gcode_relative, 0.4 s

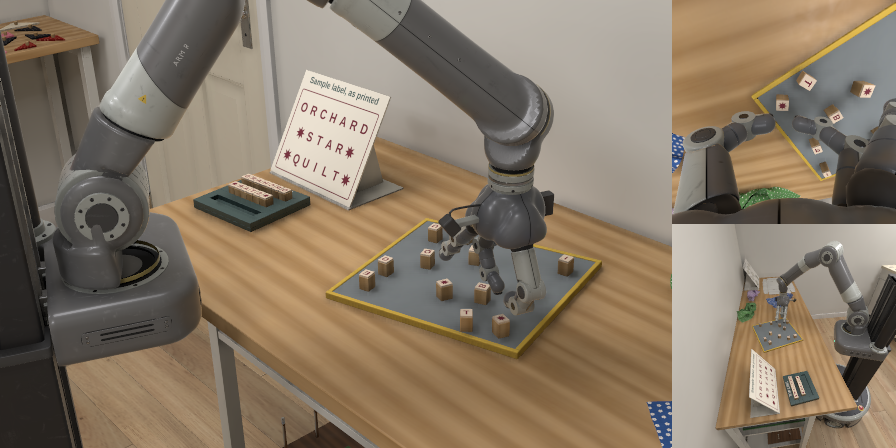R 573 -172 70, 0 4 -100, -4 100 4, 20, tips 0 -23 158, 30 125 157, 0 20 160, -30 124 157. Base. Camera 45 -1201 748, 24 87 -44, 95 -30 -5

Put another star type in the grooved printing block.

G91 G1 X-3.5 Y-0.3 Z-21.8 A0.0 B0.0 C0.0 S20.9
